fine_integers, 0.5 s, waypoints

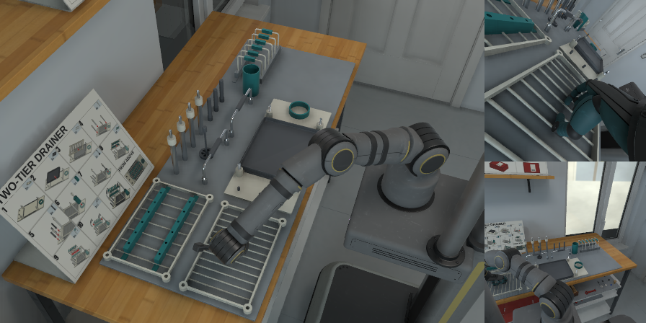R 430 288 7, 3 0 -100, 0 -100 0, 12, tips 15 22 91, 15 56 92, 5 38 53. Base. Camera 157 947 1141, 25 -63 -74, -93 -37 0
42964,28801,733,31403,75,431,1157,1470,2244,9053,1504,5564,9183,505,3759,5325,0,0,0

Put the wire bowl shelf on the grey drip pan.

43012,28774,3014,31318,75,2796,0,1517,3051,8716,1642,4604,8753,506,3801,5282,-1,-3,-1
